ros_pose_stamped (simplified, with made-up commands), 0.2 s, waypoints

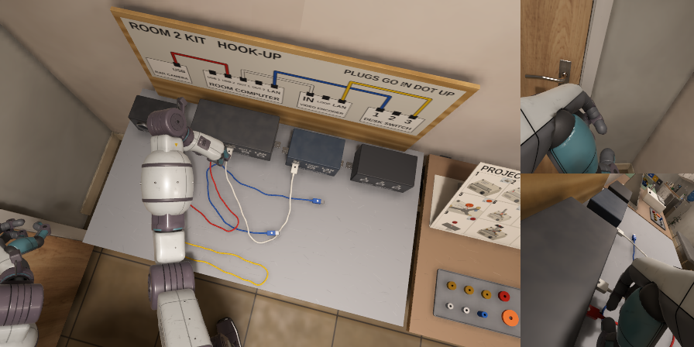R 663 -391 47, 3 9 -100, -69 -72 -8, 4, tips 24 41 133, 27 76 135, 9 54 93. L 607 104 274, 61 -38 -69, -53 -85 0, 14, tips 24 -34 134, 26 -82 136, 9 -55 93. Base. Camera 244 -382 1160, 25 -12 -96, -42 -91 0
right_pose: {position: {x: 0.6626, y: -0.3914, z: 0.0474}, orientation: {x: -0.928, y: 0.370, z: 0.005, w: 0.048}}
right_gripper: {position: 0.0039}
right_thumb: {thumb_x: 0.0241, thumb_y: 0.0408, thumb_z: 0.1331}
right_index: {index_x: 0.0267, index_y: 0.0758, index_z: 0.1351}
right_middle: {middle_x: 0.0086, middle_y: 0.0544, middle_z: 0.0929}
left_pose: {position: {x: 0.6071, y: 0.1045, z: 0.2735}, orientation: {x: 0.885, y: -0.253, z: 0.376, w: 0.110}}
left_gripper: {position: 0.0140}
left_thumb: {thumb_x: 0.0242, thumb_y: -0.0338, thumb_z: 0.1336}
left_index: {index_x: 0.0261, index_y: -0.0819, index_z: 0.1355}
left_middle: {middle_x: 0.0087, middle_y: -0.0545, middle_z: 0.0931}
base: {forward: 0.0000, left: 0.0000, turn_left: 0.000}

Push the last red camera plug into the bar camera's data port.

right_pose: {position: {x: 0.6498, y: -0.3797, z: 0.0658}, orientation: {x: -0.925, y: 0.377, z: 0.005, w: 0.040}}
right_gripper: {position: 0.0074}
right_thumb: {thumb_x: 0.0241, thumb_y: 0.0383, thumb_z: 0.1331}
right_index: {index_x: 0.0257, index_y: 0.0787, index_z: 0.1352}
right_middle: {middle_x: 0.0086, middle_y: 0.0545, middle_z: 0.0925}
left_pose: {position: {x: 0.6066, y: 0.1047, z: 0.2730}, orientation: {x: 0.885, y: -0.253, z: 0.376, w: 0.110}}
left_gripper: {position: 0.0134}
left_thumb: {thumb_x: 0.0241, thumb_y: -0.0332, thumb_z: 0.1327}
left_middle: {middle_x: 0.0086, middle_y: -0.0547, middle_z: 0.0930}
base: {forward: 0.0001, left: 0.0000, turn_left: 0.000}
